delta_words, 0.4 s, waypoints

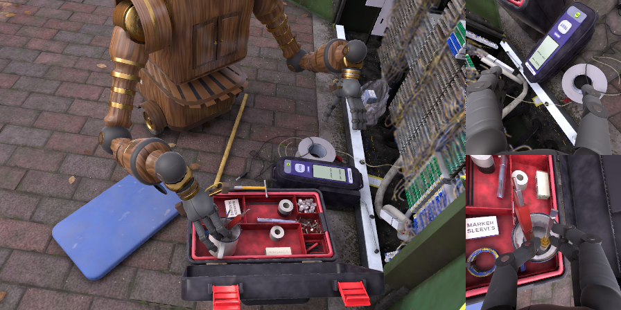R 30 848 440, 55 79 -27, 3 -35 -94, 9, tips 0 -12 145, 23 21 146, 0 15 149, -23 52 146. L 443 818 855, -4 81 -59, -50 49 71, 126, tips 0 76 145, 23 -74 147, 0 -74 147, -23 -74 147. Camera 1097, 6 77 64, 100 -8 0

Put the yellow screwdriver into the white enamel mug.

R right 1 down 3 near 1 tipaway 0 close 9t500501500m500487495r500500500 L away 1 tipaway 0
